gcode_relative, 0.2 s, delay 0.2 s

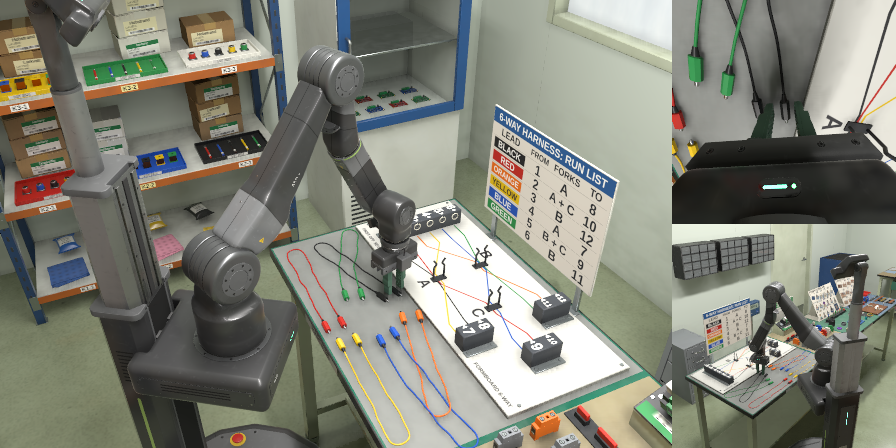R 366 307 22, 0 -1 -100, 65 76 -1, 29. Base. Camera 517 -916 1054, -19 80 -56, 98 21 -4

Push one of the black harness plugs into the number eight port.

G91 G1 X-0.4 Y0.5 Z0.2 A0.0 B0.0 C0.0 S0.0
